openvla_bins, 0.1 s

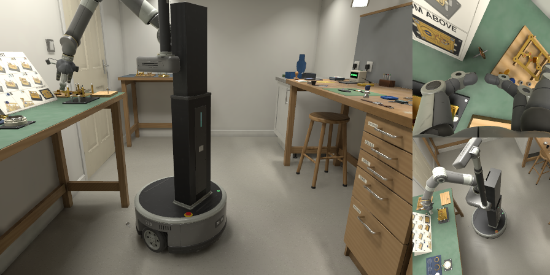R -849 -289 1572, -35 87 35, -38 -47 79, 13, tips 0 -19 158, 30 125 157, 0 17 160, -30 124 157. Base. Camera 1130, 0 -96 -30

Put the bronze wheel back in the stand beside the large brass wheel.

126 128 128 129 117 130 23 128 128 128 128 128 128 128 128 128 128 128 128 128 128 128
